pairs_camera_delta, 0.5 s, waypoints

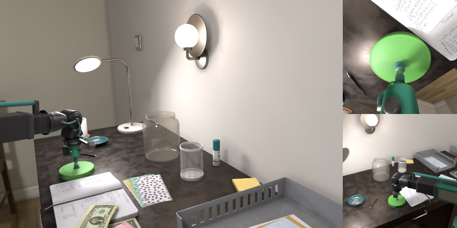R -359 206 1090, 4 97 25, -29 25 -92, 0. Camera 474, -4 -97 -25

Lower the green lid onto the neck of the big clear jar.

position x=+88 y=-136 z=+5 rotation rx=-0.1 ry=+0.0 rz=+0.1
